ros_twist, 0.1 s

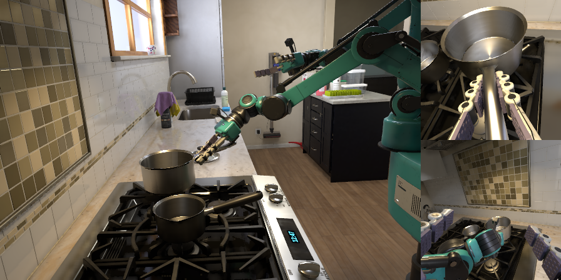R 535 -247 438, 85 52 -7, 45 -80 -39, 116. L 784 -84 159, 72 34 -61, 43 -90 0, 18. Camera 737 919 497, 1 -96 -27, -100 1 -6

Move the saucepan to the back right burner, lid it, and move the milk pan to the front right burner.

right_twist: {linear: {x: 0.000, y: 0.000, z: 0.000}, angular: {x: 0.00, y: 0.00, z: 0.00}}
right_gripper: {position: 0.116}
left_twist: {linear: {x: 0.161, y: -0.039, z: -0.048}, angular: {x: 0.01, y: 0.00, z: 0.53}}
left_gripper: {position: 0.000}
